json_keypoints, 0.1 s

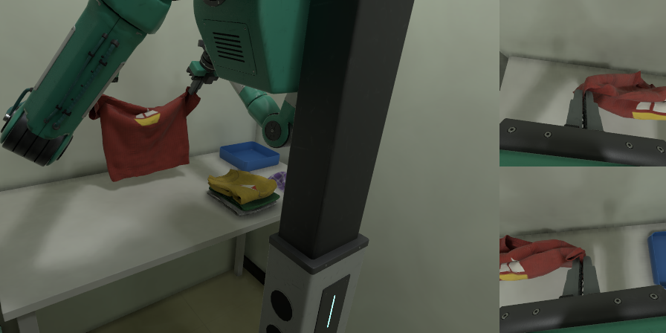R 633 -126 348, 56 13 -82, 12 -99 -7, 3. L 631 220 354, 59 -2 -81, -4 -100 0, 3. Base. Camera -491 525 603, 70 -60 -38, -62 -78 9
{"right": {"points": [565.2, -141.1, 446.0, 631.5, -114.5, 348.9, 634.3, -137.4, 347.3]}, "left": {"points": [560.2, 223.1, 451.0, 630.1, 209.0, 353.8, 631.1, 231.9, 353.9]}, "base": [0.0, 0.0, 0.000]}

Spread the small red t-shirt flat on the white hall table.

{"right": {"points": [565.1, -141.4, 464.2, 631.6, -116.5, 366.9, 634.0, -136.3, 365.5]}, "left": {"points": [560.7, 223.3, 469.7, 630.7, 210.7, 372.6, 631.6, 230.7, 372.6]}, "base": [0.0, -0.1, 0.000]}
